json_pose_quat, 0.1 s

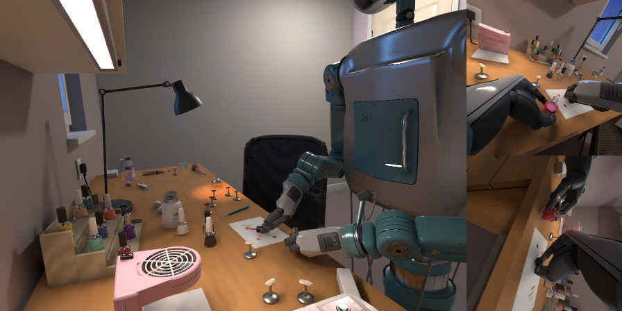R 415 -105 16, 62 -35 -70, 49 87 0, 3, tips 15 35 124, 16 61 125, 7 44 67. L 378 7 21, 0 -88 -47, -100 0 0, 12, tips 15 -28 124, 16 -65 125, 6 -44 66. Camera 668 566 339, -25 -95 -17, -96 26 -5
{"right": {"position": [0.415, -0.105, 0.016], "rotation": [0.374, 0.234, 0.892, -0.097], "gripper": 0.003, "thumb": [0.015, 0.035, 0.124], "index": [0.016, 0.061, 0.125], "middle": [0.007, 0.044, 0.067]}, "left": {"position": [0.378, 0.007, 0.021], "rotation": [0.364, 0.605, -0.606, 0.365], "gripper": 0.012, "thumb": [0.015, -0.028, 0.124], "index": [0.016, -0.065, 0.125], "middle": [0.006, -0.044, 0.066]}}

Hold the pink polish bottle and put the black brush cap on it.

{"right": {"position": [0.414, -0.105, 0.028], "rotation": [0.368, 0.230, 0.896, -0.096], "gripper": 0.000, "thumb": [0.016, 0.046, 0.121], "index": [0.017, 0.051, 0.122], "middle": [0.007, 0.044, 0.064]}, "left": {"gripper": 0.000, "thumb": [0.016, -0.041, 0.121], "index": [0.017, -0.053, 0.122], "middle": [0.006, -0.044, 0.064]}}
